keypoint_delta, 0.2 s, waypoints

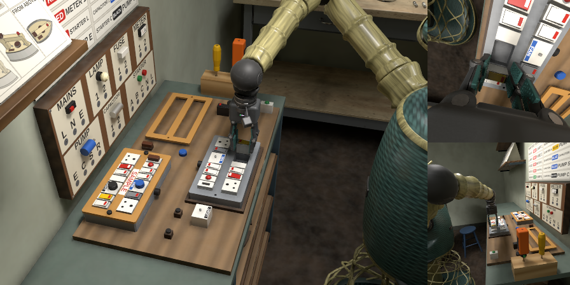R 83 866 1106, 0 100 0, -96 0 27, 43. Camera 965, 0 62 79, 100 1 0

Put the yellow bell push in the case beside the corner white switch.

R500510500488500504513500497
